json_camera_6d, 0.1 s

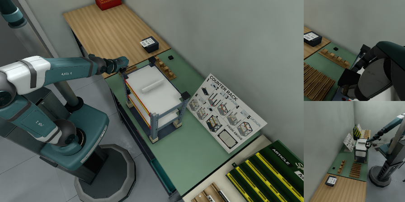R -163 -177 945, -8 22 97, 81 -56 19, 18, tips 15 24 124, 15 69 125, 7 45 63. Base. Camera 1908, 0 -54 -84
{"arm": {"position": [-0.163, -0.177, 0.945], "rotation": [-0.585, -0.801, 0.127, 0.807, -0.558, 0.194], "gripper": 0.018, "thumb": [0.015, 0.024, 0.124], "index": [0.015, 0.069, 0.125], "middle": [0.007, 0.045, 0.063]}, "base": [0.000, 0.000, 0.000]}

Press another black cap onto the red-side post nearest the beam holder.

{"arm": {"position": [-0.164, -0.178, 0.946], "rotation": [-0.584, -0.802, 0.127, 0.808, -0.557, 0.193], "gripper": 0.004, "thumb": [0.015, 0.031, 0.122], "index": [0.016, 0.062, 0.123], "middle": [0.007, 0.045, 0.063]}, "base": [0.000, 0.000, 0.000]}
